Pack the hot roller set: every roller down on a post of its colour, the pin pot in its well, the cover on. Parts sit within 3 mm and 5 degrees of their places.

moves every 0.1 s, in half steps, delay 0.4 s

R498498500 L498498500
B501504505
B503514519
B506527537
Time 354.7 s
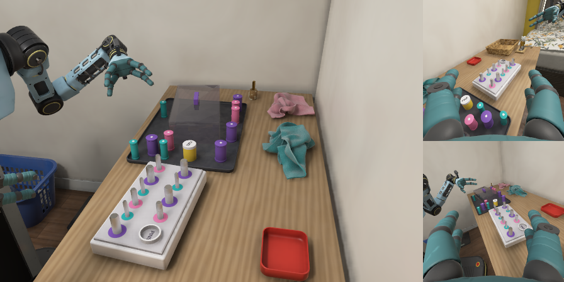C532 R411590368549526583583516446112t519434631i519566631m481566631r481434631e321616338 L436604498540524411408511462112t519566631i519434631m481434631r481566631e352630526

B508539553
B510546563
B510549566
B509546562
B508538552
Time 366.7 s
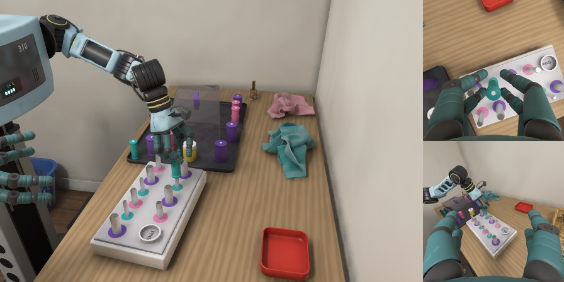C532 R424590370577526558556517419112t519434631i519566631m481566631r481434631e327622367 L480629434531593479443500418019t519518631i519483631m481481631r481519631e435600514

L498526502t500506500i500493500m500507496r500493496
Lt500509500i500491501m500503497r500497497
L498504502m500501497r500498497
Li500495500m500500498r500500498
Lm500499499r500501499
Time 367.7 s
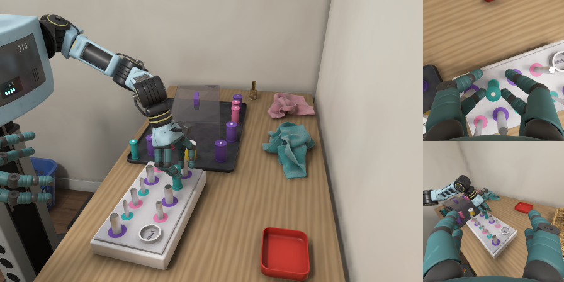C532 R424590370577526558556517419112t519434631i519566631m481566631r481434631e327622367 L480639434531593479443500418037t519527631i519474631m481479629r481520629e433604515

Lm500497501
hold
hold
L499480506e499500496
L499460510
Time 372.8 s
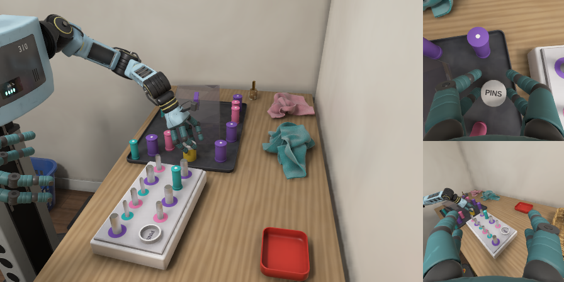C532 R424590370577526558556517419112t519434631i519566631m481566631r481434631e327622367 L485653488549586483466500406040t519528631i519472631m481471631r481529631e418612562

L498486502r500496499
L498462502
L499428496
L496394486m500504499
L494378467500504500500
L489378443500508500500r500496499
L483396411500516500500m500504499
L477420382500522500500m500505499
L474444360500530500500e546490389
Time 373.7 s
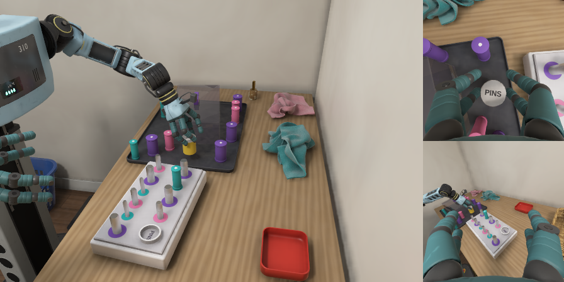C532 R424590371577526558556517419112t519434631i519566631m481566631r481434631e327622367 L484640487549586483466500406040t519528631i519472631m481471631r481529631e422609561

L473466348500536500500r500495499e537492382
L470482343498540500500e527490382
L469492339498544500500m500505499e520484385
L467496339498546500500e511480384
L467498339498546498500m500506499e503476383
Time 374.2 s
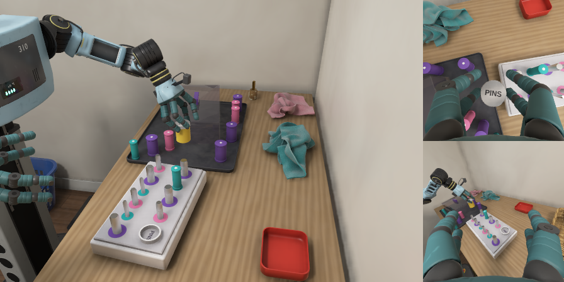C532 R424590371577526558556517419112t519434631i519566631m481566631r481434631e327622367 L481622465546586476453500412040t519528631i519472631m481471631r481529631e432605541

L468500341498546498500e495472382
L468502341498544498500e485468379
L470508343498540500500
L470516345496536501500r500494500
L472528362496530499500
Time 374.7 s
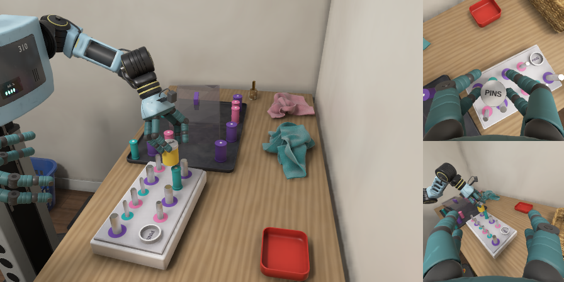C532 R424590370577526558556517419112t519434631i519566631m481566631r481434631e327622367 L474621430535586464428500431040t519528631i519472631m481471631r481529631e435600516

L475544386496522499500m500506499
L484554421498514498500m500507499r500494499
L490560457
L498554484
L500540498
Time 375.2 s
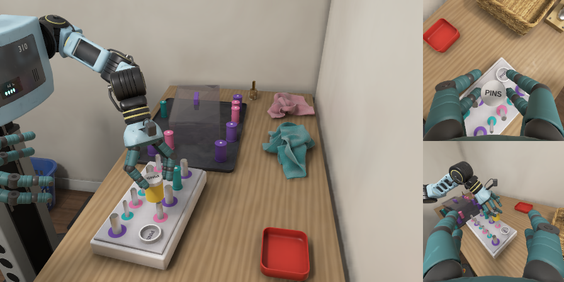C532 R424590370577526558556517419112t519434631i519566631m481566631r481434631e327622367 L468624396524586455412500453040t519528631i519472631m481471631r481529632e427591489

R499498504 L501524504498500498500
L499514504r500493498
Lm500507499
hold
L499500504
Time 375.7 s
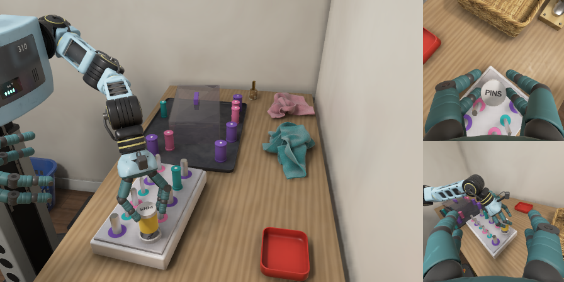C532 R424590370577526558556517419112t519434631i519566631m481566631r481434631e327622367 L467635388522586454410500457040t519528631i519472631m481471631r481529632e422591483

hold
Lm500508499
hold
hold
hold
Lr500493498
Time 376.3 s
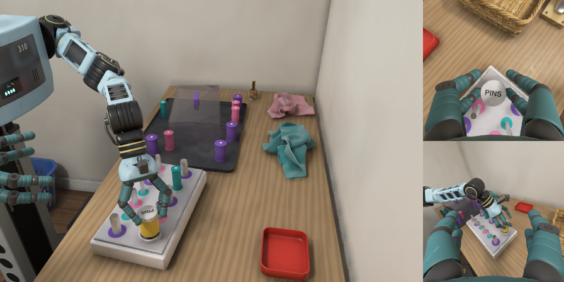C532 R424590370577526558556517419112t519434631i519566631m481566631r481434631e327622367 L467636388522586454410500457040t519528631i519472631m481472631r481529631e422592484

L497496504m500508498
hold
Lr500492499
L499498504
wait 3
L497500504
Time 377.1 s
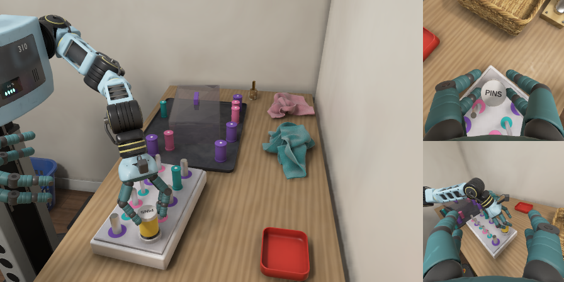C532 R424590370577526558556517419112t519434631i519566631m481566631r481434631e327622367 L467636388522586454410500457040t519528631i519472631m481472631r481529631e422592484

L497502504r500491498
L497506504
L498508502
L498512502
L496512502
L497510504
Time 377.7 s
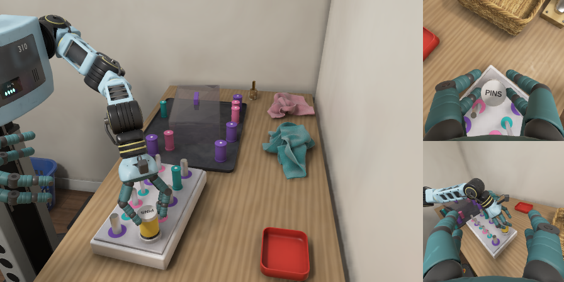C532 R424590370577526558556517419112t519434631i519566631m481566631r481434631e327622367 L467637388522586454410500457040t519528631i519472631m481472631r481529631e422593484

hold
Lr500491499
hold
hold
L498504502
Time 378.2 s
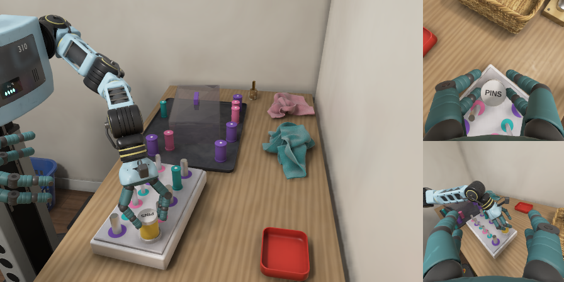C532 R424590370577526558556517419112t519434631i519566631m481566631r481434631e327622367 L466639388522586454410500457040t519528631i519472631m481472631r481529631e422593484

L498510502t500506501i500494500m500502499r500497499
Lt500508501i500492500m500499499r500500499
Lt500507500m500498499r500502499
Lm500497499r500503499
Lm500497500r500503500
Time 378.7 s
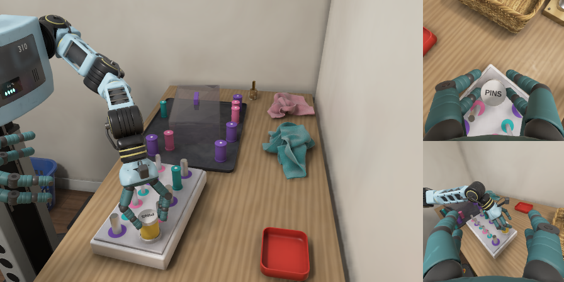C532 R424590370577526558556517419112t519434631i519566631m481566631r481434631e327622367 L467640388522586454410500457042t519529631i519471631m481471631r481528631e422594484

L499498504m500496500r500505500
Lm500496501
hold
hold
L497476504r500502500
L497456510500498500500
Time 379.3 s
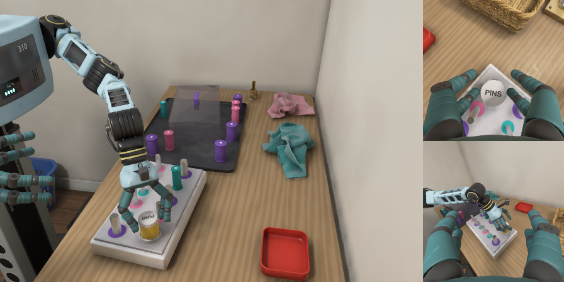C532 R424590370577526558556517419112t519434631i519566631m481566631r481434631e327622367 L467641388522586454410500457055t519536631i519464631m481465631r481534631e422594484

L495450527500494500500
L492460551500486500500i500501500m500501500r500500501
L487476590500474502500t500495500i500508499m500508499r500492500
L483490623502460502500t500497500i500502500m500502500r500497500
L480498646502448504500t500492499i500511498m500511498r500489498
L479504654504440503500t500501500i500498500m500498500r500502500
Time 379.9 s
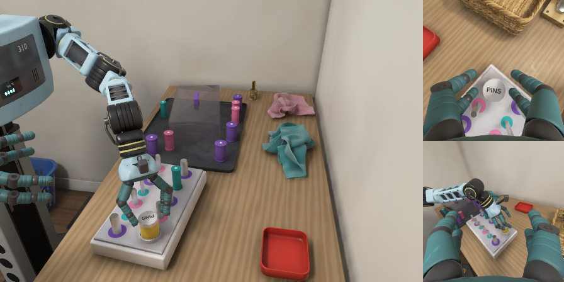C532 R424590370577526558556517419112t519434631i519566631m481566631r481434631e327622367 L466635390523586454411500455055t519536631i519464631m481464631r481536631e425594488

L479508652505434505500t500502500
L480510646505432505500r500505501
L481508639505432505500t500501500e510506581
L483508635505432505500e518480580
L483508635505430505500e523458582
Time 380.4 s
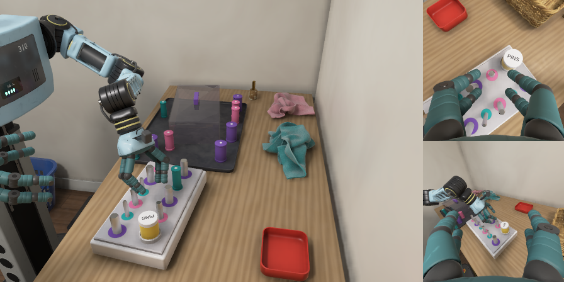C532 R424590371577526558556517419112t519434631i519566631m481566631r481434631e327622367 L463633417536586464430500429045t519532631i519471630m481470630r481530630e433604513

L483508635503430506500e521450582
L481508639503430506500e515448583
L480510644503432506500e507452586
L479510652503432506500e496460591
L478512656501432506500e486458599
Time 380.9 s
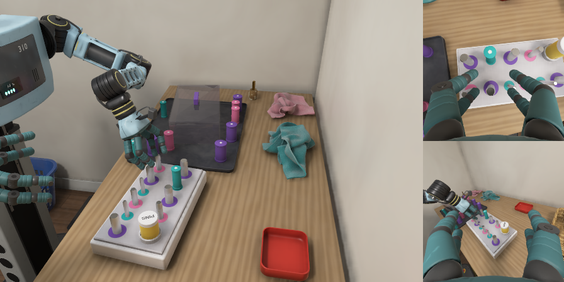C532 R424590370577526558556517419112t519434631i519566631m481566631r481434631e327622367 L460635444545588484467499405050t519534631i519467631m481467631r481534631e435603527

L477516652501438506500e475468602
L478518642501448506500
L480524615501462504500
L485528587502474504500
L490526552
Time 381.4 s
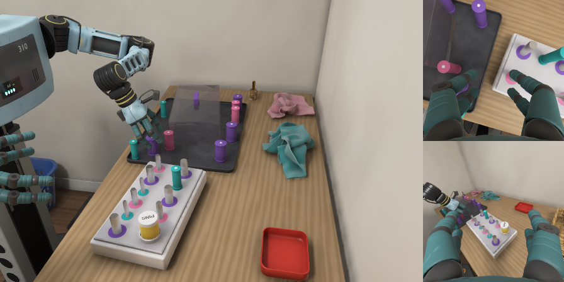C532 R424590370577526558556517419112t519434631i519566631m481566631r481434631e327622367 L456637478544590508521499402051t519534631i519467631m481467631r481534631e435592552

L495522525502492502500
L499516508
L498510502
L498506502
hold
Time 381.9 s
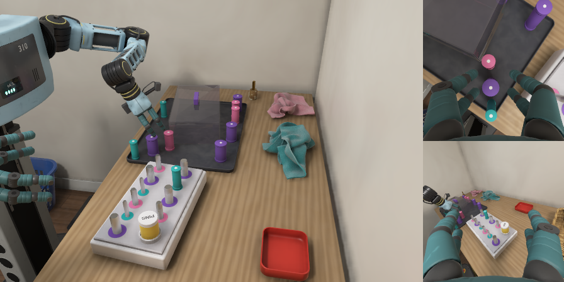C532 R424590371577526558556517419112t519434631i519566631m481566631r481434631e327622367 L452642498538591518542500409051t519534631i519467631m481467631r481534631e428591565

hold
hold
hold
hold
L498500498
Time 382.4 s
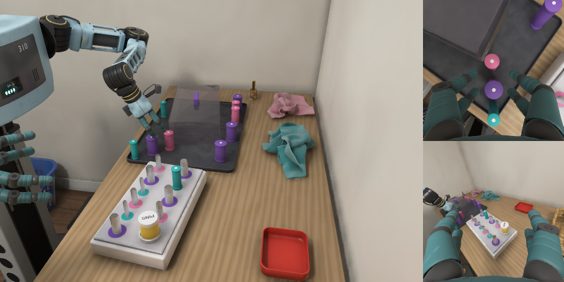C532 R424590371577526558556517419112t519434631i519566631m481566631r481434631e327622367 L452644499538591518543500410051t519534631i519467631m481467631r481534631e428592565

L500500498
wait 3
L498512502
L498524502
L498534500
L498532500r500499500
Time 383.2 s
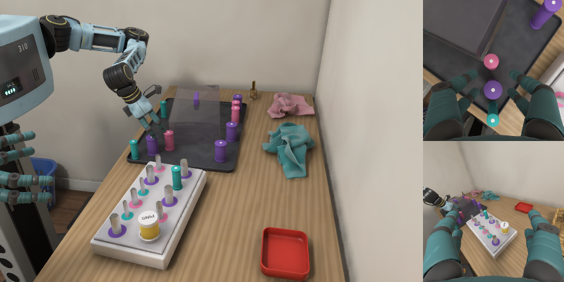C532 R424590371577526558556517419112t519434631i519566631m481566631r481434631e327622367 L452644498538591518543500410051t519534631i519467631m481467631r481534631e428592564

L498526500t500494500i500510499m500510499r500490499
L498516502t500497500i500503500m500503500r500497500
L498508502t500491499i500514498m500513498r500487498
Lt500501500i500498500m500498500r500502500
Lt500502500
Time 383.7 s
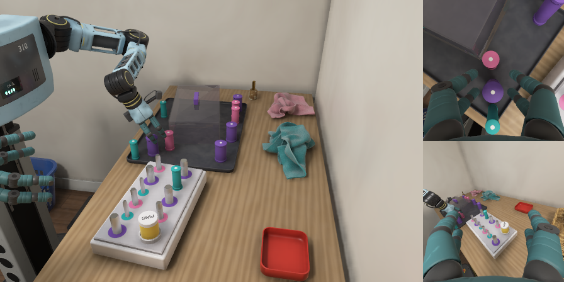C532 R424590371577526558556517419112t519434631i519566631m481566631r481434631e327622367 L452650498538591518543500410048t519532631i519468631m481468631r481532631e428594564

Lt500497501i500500501m500498501r500501501
L498500502t500492499i500512498m500511498r500488498
Lt500482495i500528491m500527492r500472491
Lt500498500i500502500m500502500r500497500
Lt500504502i500492503m500501501
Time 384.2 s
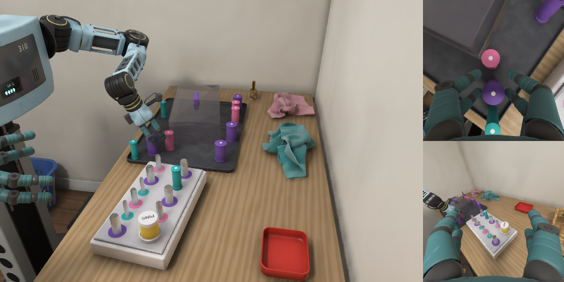C532 R424590371577526558556517419112t519434631i519566631m481566631r481434631e327622367 L452651498538591518543500410041t519529631i519472631m481471631r481529631e427594564

Lm500502501
Lt500503501i500493502
Lm500504500
hold
Lm500504500r500497500
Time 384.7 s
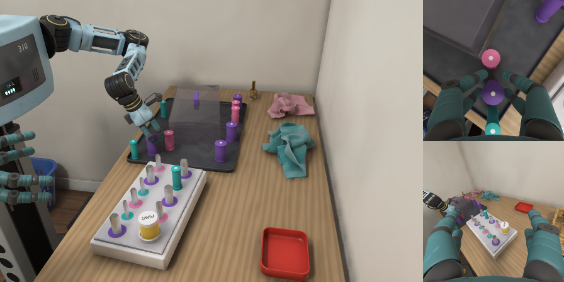C532 R424590371577526558556517419112t519434631i519566631m481566631r481434631e327622367 L452651498538591518543500410028t519523631i519479631m481473631r481526631e427594564

Lm500505499
hold
Lr500496499
L500490500m500505499r500495499
L500470498500502500500
L502444486500506500500
L504422467500514500500r500494499
L507416443500528500500m500506498
L510418420500542500500
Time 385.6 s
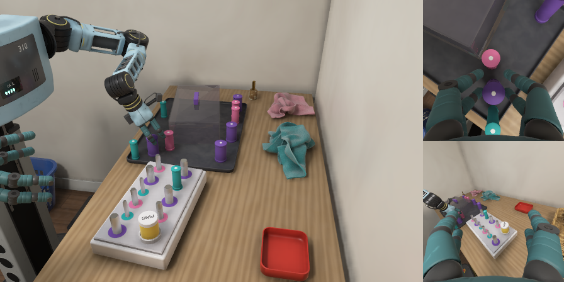C532 R424590371577526558556517419112t519434631i519566631m481566631r481434631e327622367 L452650498538591518543500410031t519524631i519476631m481475632r481526632e428594564

L513430410500552500500r500493498
L512442408500558500500m500506498
L511454412498562500500
L511462416498562498500m500507498r500493498
L510468418498562498500r500492498
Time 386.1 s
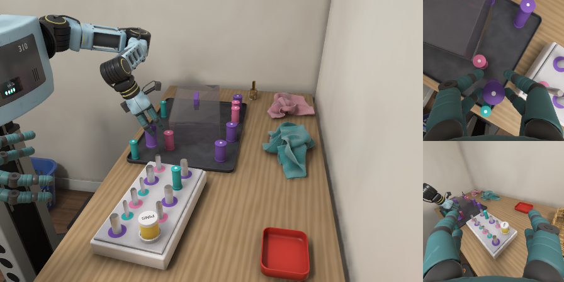C532 R424590371577526558556517419112t519434631i519566631m481566631r481434631e327622367 L454635487541591512527500404031t519524631i519476631m481475631r481526632e433589556

L510470418498562498500
L509472416498562500500m500508498
L509472414498562500500
L509476412498560500500
L509482410498556498500m500509498r500491498
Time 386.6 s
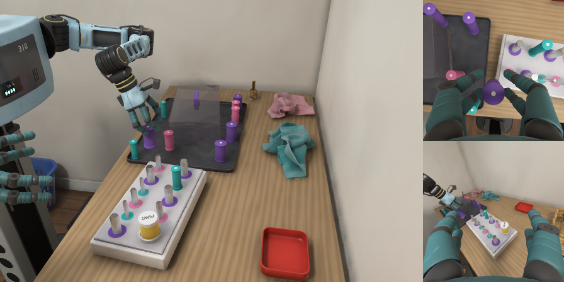C532 R424590371577526558556517419112t519434631i519566631m481566631r481434631e327622367 L457626468542591493482500402031t519524631i519476631m481475631r481525631e438585547

L508494418498546498500
L506510437498532498500
L505520461498520500500
L502524482m500510498
L499518496
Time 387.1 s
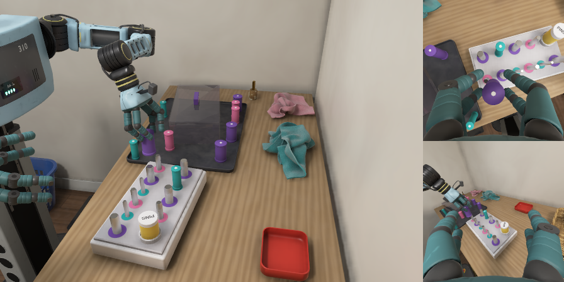C532 R424590370577526558556517419112t519434631i519566631m481566631r481434631e327622367 L459621448534591476442500418031t519524631i519476631m481475631r481525631e440583536

L498512502r500490498
L499506504
Lm500510498
hold
Lm500511498
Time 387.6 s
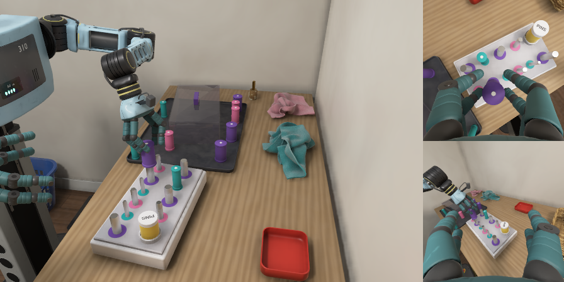C532 R424590371577526558556517419112t519434631i519566631m481566631r481434631e327622367 L460625441531591472433500426031t519524631i519476631m481475631r481525631e440585533

Lr500489498
hold
hold
Lm500511497r500489497
Lm500512497
Lr500488497
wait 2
L499500504r500488496
L499502504
L499506504m500513496
L498510502
L498512502
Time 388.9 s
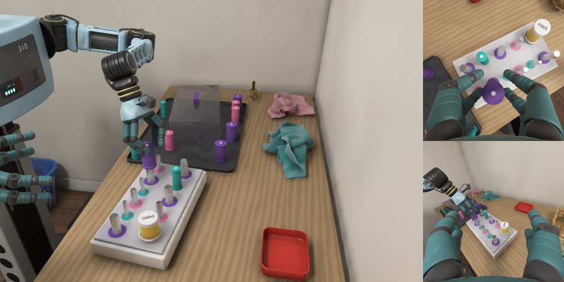C532 R424590370577526558556517419112t519434631i519566631m481566631r481434631e327622367 L460625441531591471433500426031t519524631i519476631m481475632r481525632e440585533

L498512502m500513496
L498510502r500487496
Lm500513496
hold
hold
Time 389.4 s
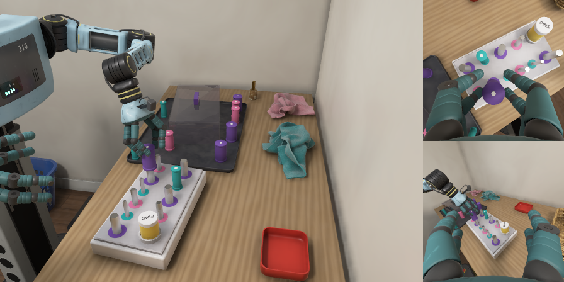C532 R424590370577526558556517419112t519434631i519566631m481566631r481434631e327622367 L460628441531591471433500426031t519524631i519476631m481475631r481525631e440586533

hold
L498518502m500514496r500486496
L498536502
L498552502
L498552502
L498540502
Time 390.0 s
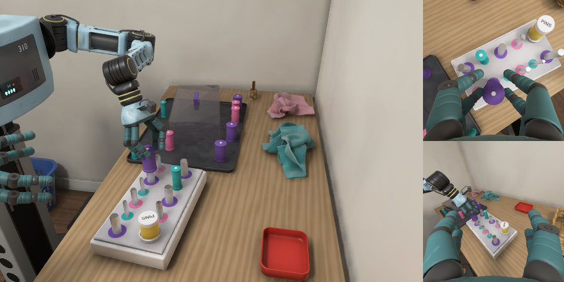C532 R424590370577526558556517419112t519434631i519566631m481566631r481434631e327622367 L460629441531591471433500426031t519524631i519476631m481475631r481525631e440586533

L498526502t500506500i500494500m500508497r500491497
L498512502t500509500i500491500m500504497r500496498
Lm500502497r500497498
Lm500501498r500499499
Lm500500499r500500499
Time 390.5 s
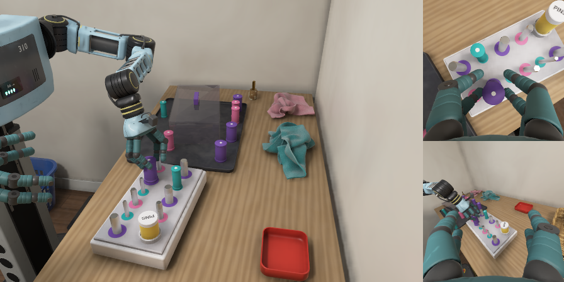C532 R424590370577526558556517419112t519434631i519566631m481566631r481434631e327622367 L460639441531591472433500426034t519525631i519475631m481475631r481525631e439590533

Lm500499500r500501500
Lm500498501r500502500
Lm500497501r500503500
Lm500495501r500505501
Lr500505501
Lm500496501
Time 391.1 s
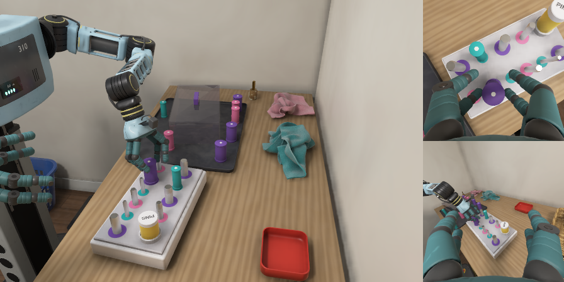C532 R424590370577526558556517419112t519434631i519566631m481566631r481434631e327622367 L460639441531591471433500426049t519533631i519468631m481472630r481527630e439591533

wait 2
L499478504r500501500
L497460506500498500500
L492452519500494500500
L484460536500486500500t500495500i500505500m500505500r500495500
L472476564502468500500
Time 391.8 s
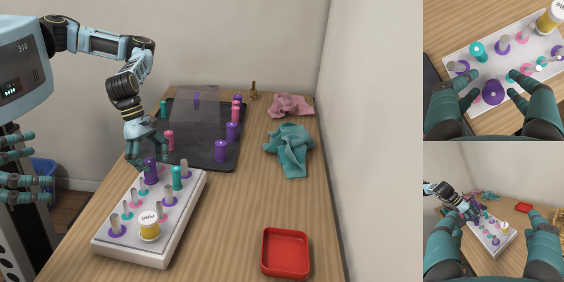C532 R424590370577526558556517419112t519434631i519566631m481566631r481434631e327622367 L460639441531591472433500426049t519533631i519468631m481467631r481532631e439591533

L462488585502452502500t500495500m500505500r500495500
L458498596502440502500t500496499i500506499m500506499r500495499
L458504598502436504500t500491498i500514497m500514497r500487497
L460508594502434504500t500501500i500501500m500501500r500499500
L461508592502432504500t500502501i500497501
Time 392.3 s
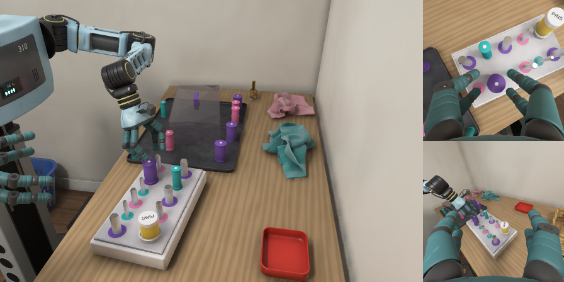C532 R424590370577526558556517419112t519434631i519566631m481566631r481434631e327622367 L458632446533591474439500421043t519529631i519470631m481470631r481530631e439588537

L459512592501432504500t500504501
L458514596501432504500r500503501
L456522600501436504500e480502549
L454530601502440504500i500499500m500499500e481492553
L461540586502454504500e480492549
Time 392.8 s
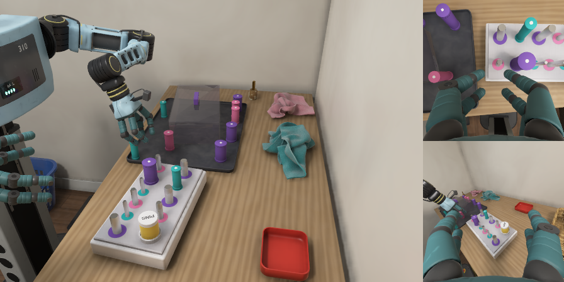C532 R424590370577526558556517419112t519434631i519566631m481566631r481434631e327622367 L449633468540592493485499401034t519526631i519475631m481475631r481525630e436590548

L470546562502468504500
L482542537
L490532517
L497520506500498500500
hold
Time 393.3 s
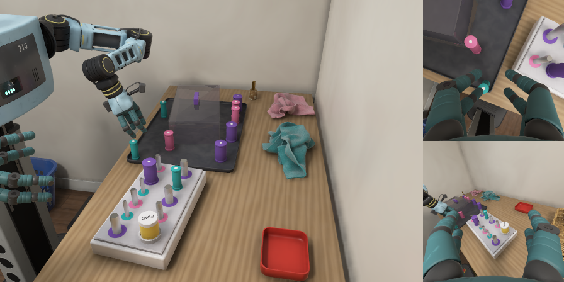C532 R424590371577526558556517419112t519434631i519566631m481566631r481434631e327622367 L440638488537592509526499403037t519527631i519473631m481473631r481527631e432590559

L498504502
L498502502
hold
hold
hold
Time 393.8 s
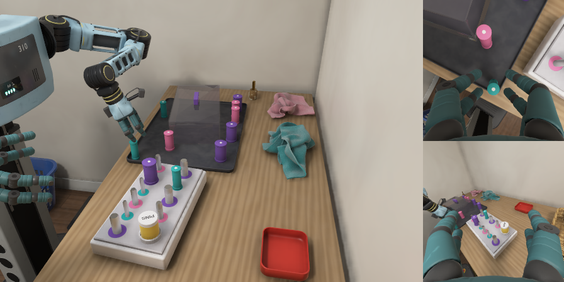C532 R424590371577526558556517419112t519434631i519566631m481566631r481434631e327622367 L438644491536593511531500405037t519527631i519473631m481473631r481527631e431591560

L498512500
L498524500
L498534500
L498532502t500499500i500501500r500499500
L498526502t500494499i500509498m500508498r500492498
L498516502t500497500i500503500m500503500r500497500
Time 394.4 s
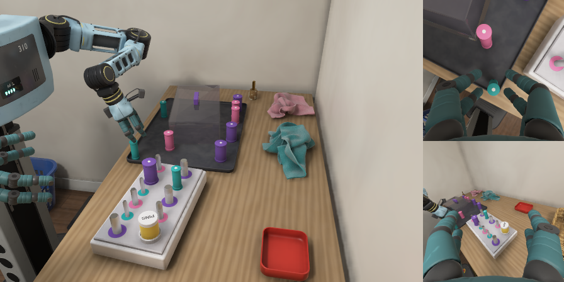C532 R424590371577526558556517419112t519434631i519566631m481566631r481434631e327622367 L438645491536593511531500405037t519527631i519473631m481473631r481527631e431592560

Lt500493498i500511497m500511497r500489497
Lt500501501i500498501m500499501r500502501
Lt500502501
L498500502t500497501i500501501r500503501
Lt500493498i500510497m500509498r500490497
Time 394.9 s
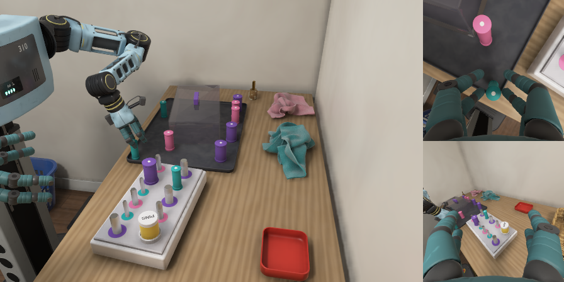C532 R424590371577526558556517419112t519434631i519566631m481566631r481434631e327622367 L438651491536593512531500405029t519523631i519478631m481477630r481522630e430594560

Lt500483493i500526489m500526490r500474490
Lt500499500i500501500m500503500r500498500
L500500500t500494498i500509497m500514495r500487495
Lt500489496i500514493m500526488r500474488
Lt500488494m500525488r500475488
